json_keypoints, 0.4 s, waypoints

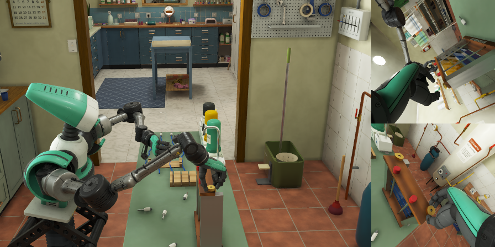R 655 -276 278, 0 0 -100, 82 57 0, 26, tips 15 26 124, 24 67 125, 6 67 125, -10 40 66, -22 39 60. L 520 -12 272, 98 -17 -9, 17 98 -1, 15, tips 14 -26 124, 15 -69 125, 6 -43 74, -10 -40 66, -21 -39 60. Base. Camera 629 -1471 984, -5 93 -37, 100 5 -1
{"right": {"points": [655.5, -275.8, 397.7, 636.0, -289.3, 277.8, 674.3, -263.0, 277.6], "thumb": [14.9, 25.7, 124.2], "index": [23.8, 67.5, 125.3], "middle": [6.0, 66.8, 125.0], "ring": [-9.7, 40.1, 66.0], "little": [-21.5, 38.8, 59.6]}, "left": {"points": [401.9, 9.2, 282.6, 522.7, 5.5, 271.7, 516.5, -29.1, 272.0], "thumb": [14.5, -25.8, 124.2], "index": [15.1, -68.7, 125.0], "middle": [6.4, -43.1, 73.9], "ring": [-9.7, -39.9, 66.3], "little": [-21.5, -39.1, 59.6]}, "base": [0.0, 0.0, 0.000]}

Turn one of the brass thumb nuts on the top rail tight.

{"right": {"points": [654.6, -275.3, 398.0, 641.9, -281.8, 278.0, 666.7, -269.5, 277.9], "thumb": [15.7, 30.8, 123.4], "index": [23.9, 62.9, 124.5], "middle": [6.0, 62.9, 124.3], "ring": [-9.7, 40.2, 66.0], "little": [-20.9, 39.0, 59.9]}, "left": {"points": [401.6, 8.4, 283.4, 522.3, 5.1, 272.1, 516.3, -29.4, 272.4], "thumb": [14.7, -26.4, 124.2], "index": [15.0, -68.4, 124.9], "middle": [6.4, -43.3, 74.2], "ring": [-9.8, -40.8, 65.8], "little": [-21.3, -39.0, 59.3]}, "base": [0.0, -0.5, 0.000]}
